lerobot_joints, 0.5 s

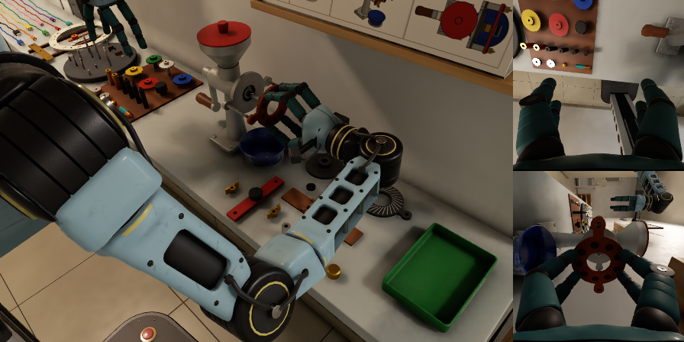R joints 13 23 -3 82 -68 84 95, 486 -135 149, 11 99 -1, 0 1 100, 56, tips 19 -36 131, 19 36 131, -19 36 131, -19 -36 131. L joints 90 65 -80 118 95 -99 143, 417 253 223, 0 0 -100, 0 -100 0, 112, tips 19 66 131, 19 -66 131, -19 -66 131, -19 66 131. Torso joints 703. Base. Camera -2 -539 595, 52 51 -69, 64 -76 -8
{"right_j1.pos": 13.2, "right_j2.pos": 22.9, "right_j3.pos": -2.8, "right_j4.pos": 82.4, "right_j5.pos": -68.1, "right_j6.pos": 84.2, "right_j7.pos": 95.0, "right_grip.pos": 50, "right_thumb_x.pos": 19.0, "right_thumb_y.pos": -35.8, "right_thumb_z.pos": 130.8, "right_index_x.pos": 18.6, "right_index_y.pos": 36.2, "right_index_z.pos": 131.1, "right_middle_x.pos": -18.6, "right_middle_y.pos": 36.1, "right_middle_z.pos": 131.1, "right_ring_x.pos": -18.6, "right_ring_y.pos": -35.8, "right_ring_z.pos": 131.1, "left_j1.pos": 90.1, "left_j2.pos": 65.5, "left_j3.pos": -80.3, "left_j4.pos": 117.6, "left_j5.pos": 94.6, "left_j6.pos": -98.6, "left_j7.pos": 142.5, "left_grip.pos": 100, "left_thumb_x.pos": 18.6, "left_thumb_y.pos": 66.1, "left_thumb_z.pos": 131.0, "left_index_x.pos": 18.6, "left_index_y.pos": -66.1, "left_index_z.pos": 131.0, "left_middle_x.pos": -18.6, "left_middle_y.pos": -66.1, "left_middle_z.pos": 131.0, "left_ring_x.pos": -18.6, "left_ring_y.pos": 66.1, "left_ring_z.pos": 131.0, "t1.pos": 703.1, "forward.pos": 0.0, "left.pos": 0.0, "turn_left.pos": 0.0}

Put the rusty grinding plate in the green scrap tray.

{"right_j1.pos": 12.5, "right_j2.pos": 36.0, "right_j3.pos": 1.2, "right_j4.pos": 83.8, "right_j5.pos": -72.1, "right_j6.pos": 91.1, "right_j7.pos": 98.1, "right_grip.pos": 37, "right_thumb_x.pos": 18.9, "right_thumb_y.pos": -18.8, "right_thumb_z.pos": 127.8, "right_index_x.pos": 18.6, "right_index_y.pos": 11.2, "right_index_z.pos": 125.1, "right_middle_x.pos": -18.6, "right_middle_y.pos": 10.1, "right_middle_z.pos": 125.1, "right_ring_x.pos": -18.6, "right_ring_y.pos": -10.9, "right_ring_z.pos": 125.1, "left_j1.pos": 90.1, "left_j2.pos": 65.5, "left_j3.pos": -80.3, "left_j4.pos": 117.6, "left_j5.pos": 94.6, "left_j6.pos": -98.6, "left_j7.pos": 142.5, "left_grip.pos": 100, "left_thumb_x.pos": 18.6, "left_thumb_y.pos": 66.1, "left_thumb_z.pos": 131.0, "left_index_x.pos": 18.6, "left_index_y.pos": -66.1, "left_index_z.pos": 131.0, "left_middle_x.pos": -18.6, "left_middle_y.pos": -66.1, "left_middle_z.pos": 131.0, "left_ring_x.pos": -18.6, "left_ring_y.pos": 66.1, "left_ring_z.pos": 131.0, "t1.pos": 702.9, "forward.pos": 0.0, "left.pos": 0.1, "turn_left.pos": 0.0}
